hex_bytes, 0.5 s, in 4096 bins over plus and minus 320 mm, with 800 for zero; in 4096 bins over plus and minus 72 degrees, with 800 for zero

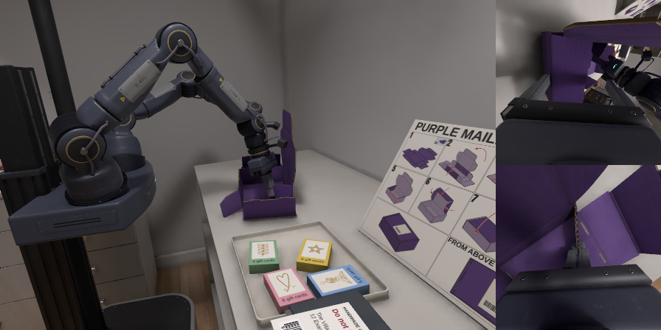R 48 349 882, 22 97 -14, -45 -3 -89, 2. L 25 270 1077, 6 62 -79, 5 -79 -61, 110. Base. Camera 387, -2 28 96, 100 8 0

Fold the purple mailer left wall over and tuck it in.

8027FE803800800800FFF8197D57DF73F7FD7F662D800800800
